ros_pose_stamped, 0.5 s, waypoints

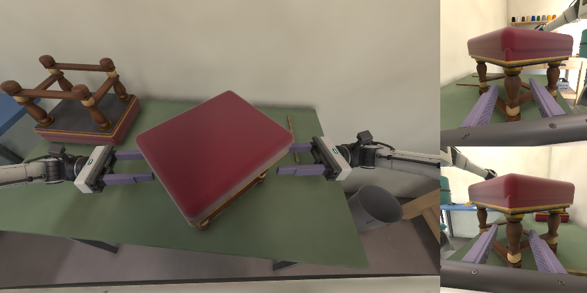R 422 -169 121, -2 100 0, 99 2 -14, 66. L 413 175 121, 3 -100 0, -99 -3 14, 66. Base. Camera 145 -2 540, 62 -2 -79, -3 -100 0
right_pose: {position: {x: 0.4223, y: -0.1690, z: 0.1214}, orientation: {x: -0.528, y: -0.470, z: -0.457, w: 0.540}}
right_gripper: {position: 0.0658}
left_pose: {position: {x: 0.4128, y: 0.1754, z: 0.1208}, orientation: {x: 0.541, y: -0.456, z: 0.473, w: 0.526}}
left_gripper: {position: 0.0659}
base: {forward: 0.0000, left: 0.0000, turn_left: 0.000}

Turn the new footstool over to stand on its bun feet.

right_pose: {position: {x: 0.4239, y: -0.2331, z: 0.1737}, orientation: {x: -0.527, y: -0.470, z: -0.457, w: 0.540}}
left_pose: {position: {x: 0.4119, y: 0.2393, z: 0.1728}, orientation: {x: 0.539, y: -0.458, z: 0.470, w: 0.528}}
